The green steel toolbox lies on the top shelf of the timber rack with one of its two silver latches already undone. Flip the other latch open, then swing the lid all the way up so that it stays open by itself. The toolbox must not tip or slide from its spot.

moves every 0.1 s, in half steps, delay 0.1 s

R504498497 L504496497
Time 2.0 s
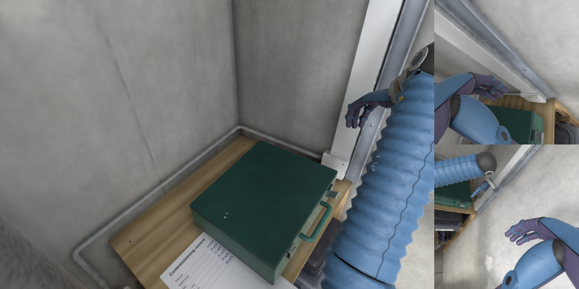C538 R640531261500600500495500600116t515473639i523611642m506611642r489611637e742544210 L585592360500600500504500400116t515527639i523389642m506389642r489389637e533620261

L494494499502498505500t500497501i500504500m500504500r500504500
L479490501507496512500t500494502i500507500m500507500r500507500
R504496495 L463484505513494519500t500491502i500510500m500510500r500510500
L448480507519490526500t500490501i500510500m500511500r500510500
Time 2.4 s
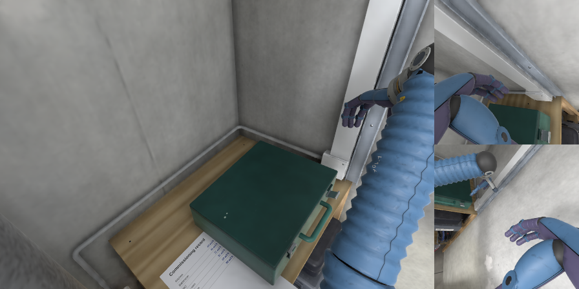C538 R640531261500600500496500600116t515473639i523611642m506611642r489611637e742544210 L580591361492600505507505400110t515521641i523396642m506396642r490396637e532619259

L438478509520488529500t500491503i500511500m500511500r500511500
L438480509520490529500t500491501i500511500m500511500r500511500
L439482511520490529500t500492500i500511500m500510500r500511500
L441482512519490531500i500505500m500505500r500505500e475496482
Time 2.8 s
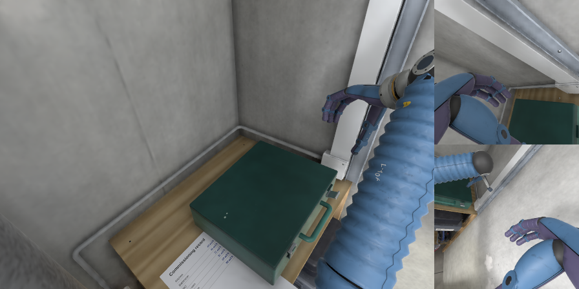C538 R639531261500600500496500600116t515473639i523611642m506611642r489611637e742544210 L564587365470594517512522403083t515508643i523411642m506410642r490410637e526618255

L452482508517490526500t500496499i500503500m500504500r500503500e479494484
L464486505513492519500t499497503i500502500m500501500r500501500
L482492500507496512500t500490501i500508500m500504500
L495494497t500503500i500501500m500501500
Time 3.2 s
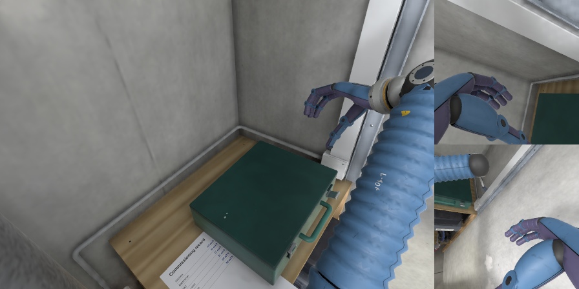C538 R640531261500600500496500600116t515473639i523611642m506611642r489611637e742544210 L555585367455586523514532406074t515504645i523416642m506414642r490413637e522617252

Lt500502497
Li500496500m500499500
Lm500499500
hold
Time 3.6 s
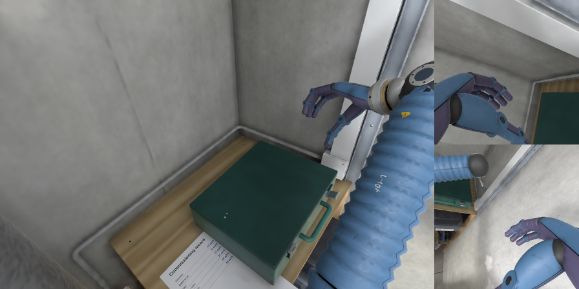C538 R640531261500600500496500600116t515473639i523611642m506611642r489611637e742544210 L555584367455586523514533406077t515506642i523414642m506414642r490413637e522617252

Lt500497501i500502500m500501500
L504494495t500488503i500508499m500504499
L507492494t500499500i500499500m500499500
Lt500499500i500499500m500499500
Lt500505498i500495500
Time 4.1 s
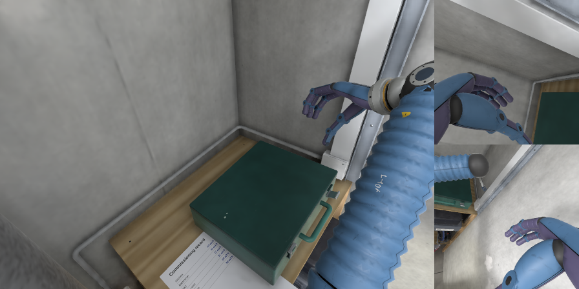C538 R639531261500600500496500600116t515473639i523611642m506611642r489611637e742544210 L555584366455586523514532406069t515500643i523417642m506415642r490413637e522616252

Li500498500m500499500
hold
Le506518511
Le516540527
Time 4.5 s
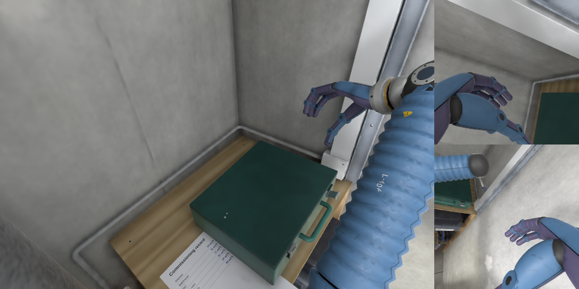C538 R640531261500600500496500600116t515473639i523611642m506611642r489611637e742544210 L555584366455586523514533406074t515503642i523414642m506414642r490413637e522618253

Lt500501500e524556538
Le534562545
L505496498e538560542
L505496498501500503500e542556542
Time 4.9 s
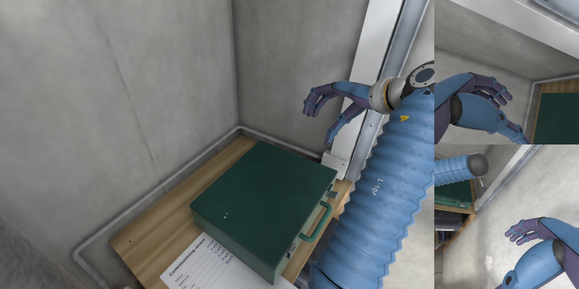C538 R640531261500600500496500600116t515473639i523611642m506611642r489611637e742544210 L555584367456586524513533406075t515504642i523414642m506414642r490413637e528629261

Le544554538
Le550548539
Le552550535
L504496497e560546537
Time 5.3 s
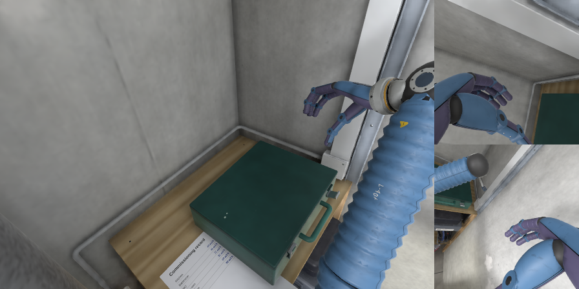C538 R640531261500600500496500600116t515473639i523611642m506611642r489611637e742544210 L555584367456586524513533407075t515504642i523414642m506414642r490413637e535638267

Le560544532
Le563542530
Le572534531
Le575536528
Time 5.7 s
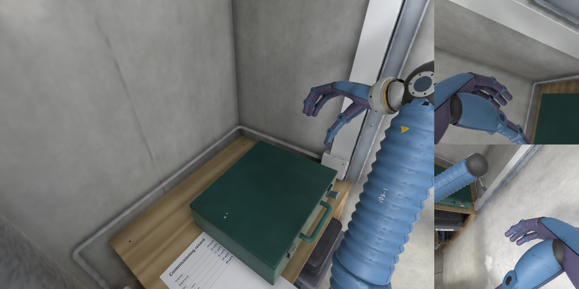C538 R640531261500600500496500600116t515473639i523611642m506611642r489611637e742544210 L555584367456586524513533406075t515504642i523414642m506414642r490413637e552649276

Re500498504 Le575526524
Le576528522
Le573520519
Le549512509
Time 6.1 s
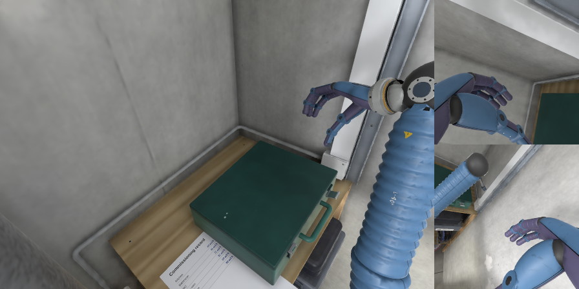C538 R640531261500600500496500600116t515473639i523611642m506611642r489611637e742544209 L555584367456586524513533407075t515504642i523414642m506414642r490413637e567654280

L504496497
hold
hold
L504494497500500500500
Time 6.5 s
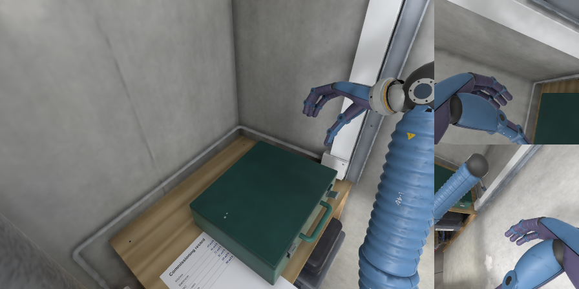C538 R640531261500600500496500600116t515473639i523611642m506611642r489611637e742544209 L555584367455586524513533406075t515504642i523414642m506414642r490413637e569654281

L501496494
L494506475506504496500
L482518454515508492500
L472530432522512490500e464590492
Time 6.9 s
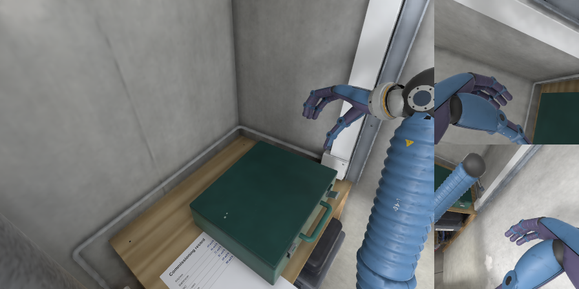C538 R640531261500600500496500600116t515473639i523611642m506611642r489611637e742544209 L553586362458586530511538408075t515504642i523414642m506414642r490413637e567661281

L466538416526514488500e458608485
L465542409530510488500
L467546410531504490500
L470552418530494492500
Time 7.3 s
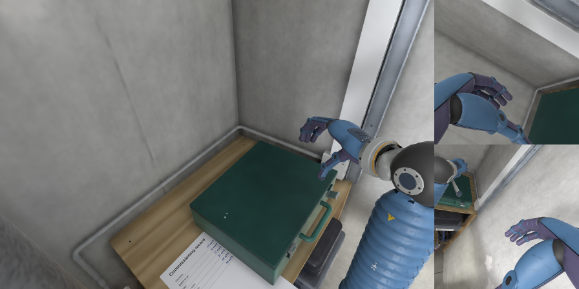C538 R639531261500600500496500600116t515473639i523611642m506611642r489611637e742544209 L546595345468579552508557418075t515504642i523414642m506414642r490413637e560684277

L470556427528486493500
L466564436521480492500
L457568445518476491500
L450570452515474487500
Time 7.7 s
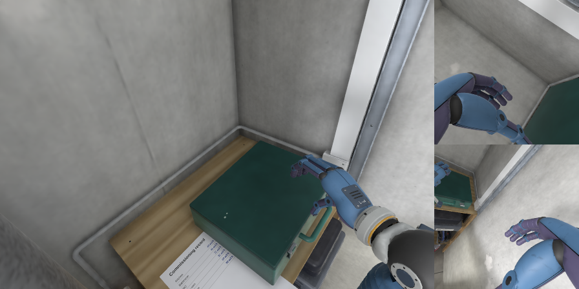C538 R640531261500600500496500600116t515473639i523611642m506611642r489611637e742544210 L538609332465571561522570432075t515504642i523414642m506414642r490413637e557707269

L450568457510476487500
L458554467505482489500
L473536478502488492500
L488516488500492496500
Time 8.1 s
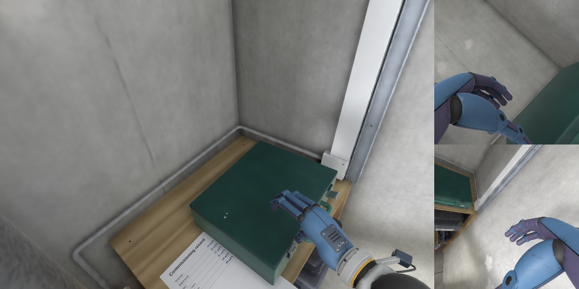C538 R639531261500600500496500600116t515473639i523611642m506611642r489611637e742544210 L528622325463571560537571440075t515504642i523414642m506414642r490413637e556720263

hold
L504496497500500500500
hold
hold
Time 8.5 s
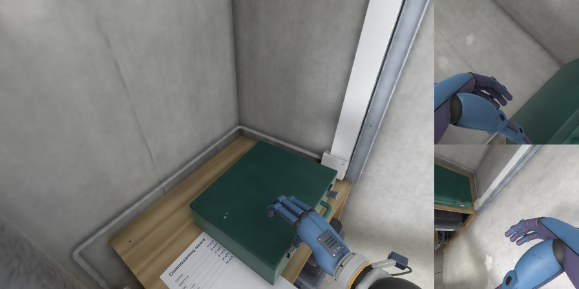C538 R640531261500600500496500600116t515473639i523611642m506611642r489611637e742544210 L528622325462571560538571440075t515504642i523414642m506414642r490413637e556721262

hold
hold
L500512500
L498526504
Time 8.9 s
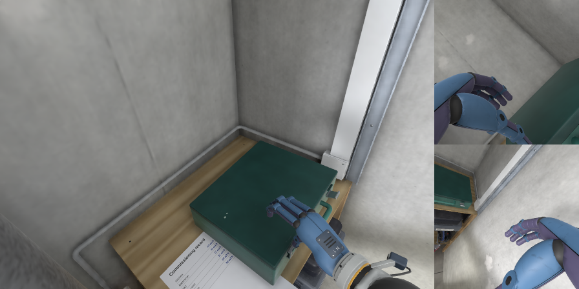C538 R639531261500600500496500600116t515473639i523611642m506611642r489611637e742544210 L527624325462571560538571440075t515504642i523414642m506414642r490413637e556722262

L498528504
L500520500
L502510496
L503510499
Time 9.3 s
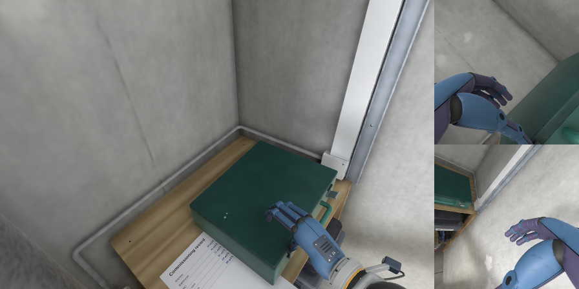C538 R640530261500600500496500600116t515473639i523611642m506611642r489611637e742544210 L527628325463571560538570440071t515500643i523414642m506414642r490413637e556726259

L503508499503500504500t500504499
L506508496505500504500t500506498
L511508490508500506500t501507498
L513510486512500508500t501508498
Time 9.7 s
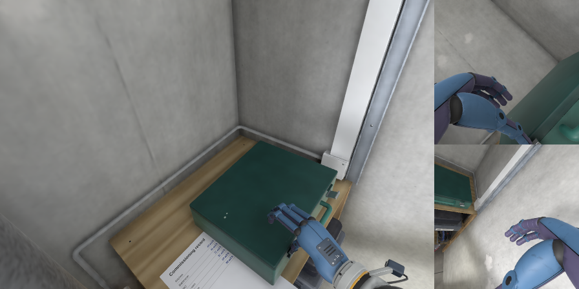C538 R640531261500600500496500600116t515473639i523611642m506611642r489611637e742544210 L528628324462570560537572441071t515500643i523414642m506414642r490413637e556727259

L515512483515500509500t500507498
L517512483517500510500t500505499
L517514483519500511500
L514514484519500511500
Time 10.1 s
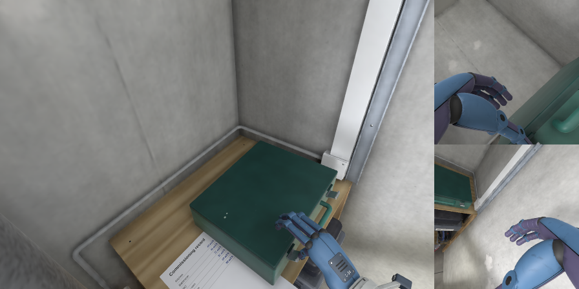C538 R640531261500600500496500600116t515473639i523611642m506611642r489611637e742544210 L532631320457559568532581450079t516507641i523414642m506414642r490413637e558738252

L511512485515500509500t499499500
L510508487513500510500
L513496486515500511500t499498500
L514484484517500510500t499498500
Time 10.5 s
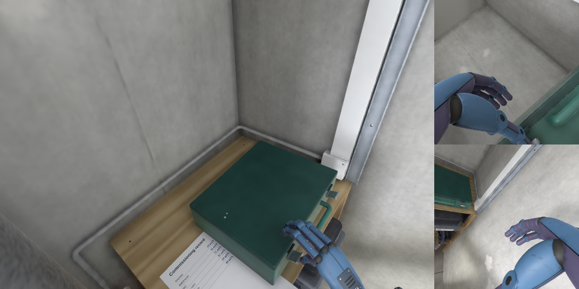C538 R639531261500600500496500600116t515473639i523611642m506611642r489611637e742544210 L534632318453549574526587459077t515506642i523414642m506414642r490413637e558746245

L510476489517500510500
L503476495515500509500t500499500
L501484498
L501492498
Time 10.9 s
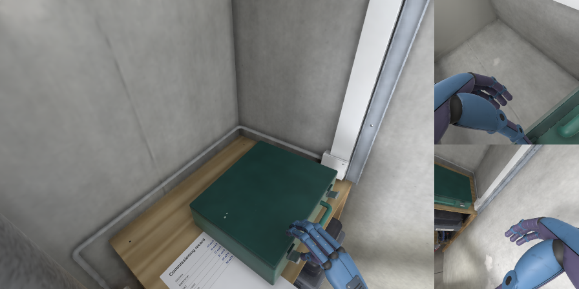C538 R640531261500600500496500600116t515473639i523611642m506611642r489611637e742544210 L534628317450538578521592468075t515503642i523414642m506414642r490413637e557748243

hold
hold
L496500505512502508500
L487506509522502515500
L488514507520500514500
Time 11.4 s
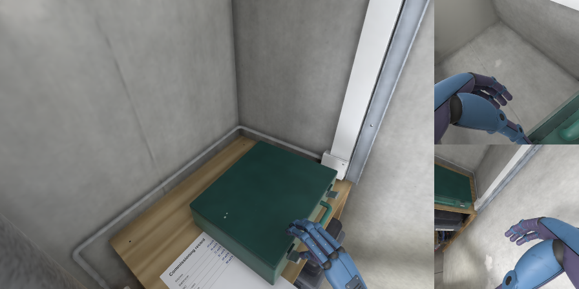C538 R640531261500600500496500600116t515473639i523611642m506611642r489611637e742544210 L533628319450532580517595473074t515503642i523414642m506414642r490413637e556752238

L492516503515500509500
L497512501514500509500
L501506498515500509500
L505500494518500513500
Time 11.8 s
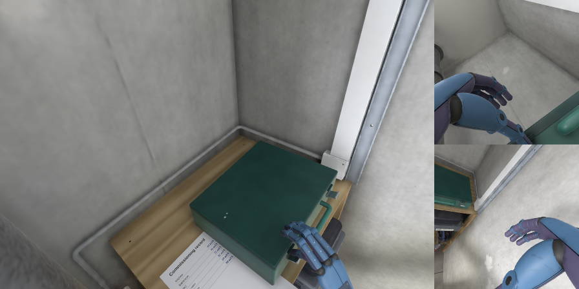C538 R639531261500600500496500600116t515473639i523611642m506611642r489611637e742544210 L531631320448520583510598483075t515503642i523414642m506414642r490413637e557758232

L507496490520500514500
L504488491519500511500
L503478493515500509500
L503462495512498508500
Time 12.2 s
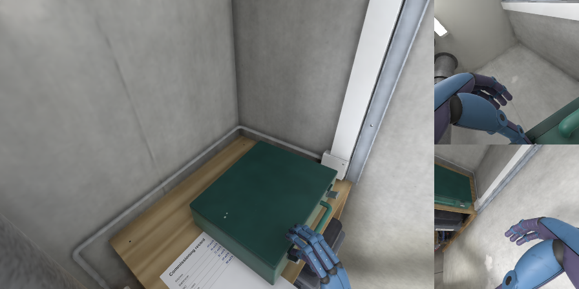C538 R640531261500600500496500600116t515473639i523611642m506611642r489611637e742544210 L531630319447504585502600496077t515506642i523414642m506414642r490413637e559763226

L503448499507496503500t500496501
L500432504502494501500t499495501
L494420508496492498500t499494501
L489410515494490495500
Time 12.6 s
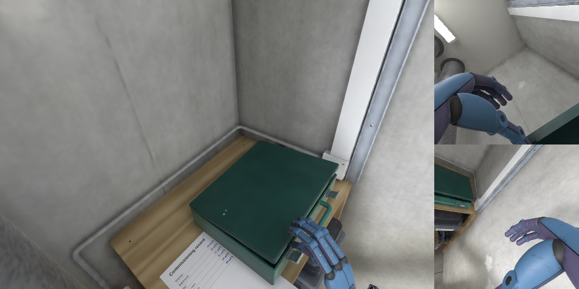C538 R640531261500600500496500600116t515473639i523611642m506611642r489611637e742544210 L531618319444499583499600500078t515507641i523414642m506414642r490413637e558754237

L484404519490490493500t500494501e484406585
L477402525488490492500t500494501e481396584
L471402528487488490500e490392579
L469406534485488489500
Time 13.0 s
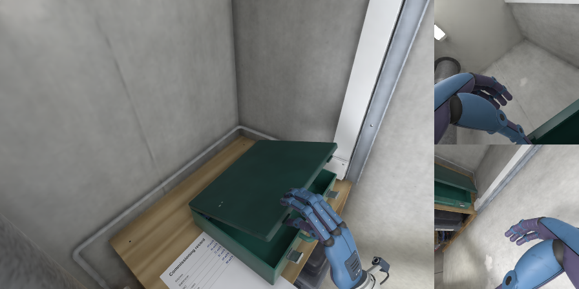C538 R640531261500600500496500600116t515473639i523611642m506611642r489611637e742544210 L527602323439508579505600493075t515503642i523414642m506414642r490413637e556738251

L464410539485490489500
L458418542488490488500
L455422545488490488500t500498500
L448428551486490487500
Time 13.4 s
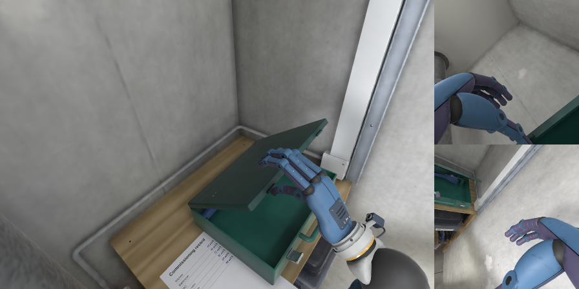C538 R640531261500600500496500600116t515473639i523611642m506611642r489611637e742544210 L516582333433524570517597482073t515501642i523414642m506414642r490413637e556708268

L441438556484490486500t500499500
L433452564486492487500
L427466567490494489500t500501500
L424482568492496489500
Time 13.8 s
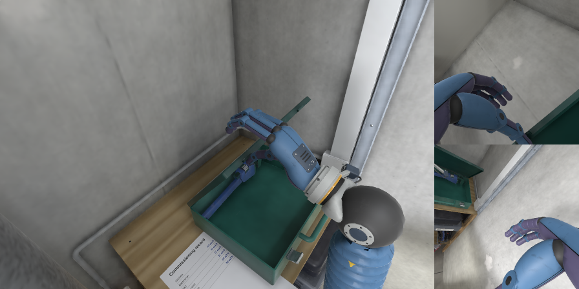C538 R640531261500600500496500600116t515473639i523611642m506611642r489611637e742544210 L504572344432538563527593474072t515501642i523414642m506414642r490413637e555691274

L424494568493500492500t500501500
L427504567493500492500
L430512564494500493500
L437516559494500493500t501500500
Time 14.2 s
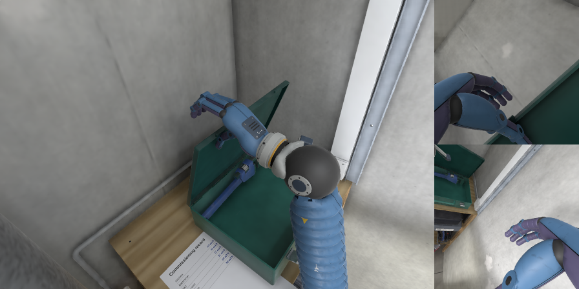C538 R639531261500600500496500600116t515473639i523611642m506611642r489611637e742544210 L485573361435549558536587467075t515504642i523414642m506414642r490413637e550676275

L442518553496502494500
L447518548496502494500t501499500
L449516547494500493500
L453512544491500491500
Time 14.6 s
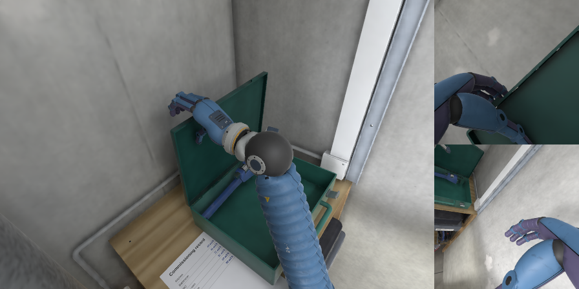C538 R640531261500600500496500600116t515473639i523611642m506611642r489611637e742544210 L472578373438555556541584463075t515503642i523414642m506414642r490413637e546668274

L457510540489500490500
L462508533491500491500t499501500
L467510529494500493500
L473510525496500494500r500501500
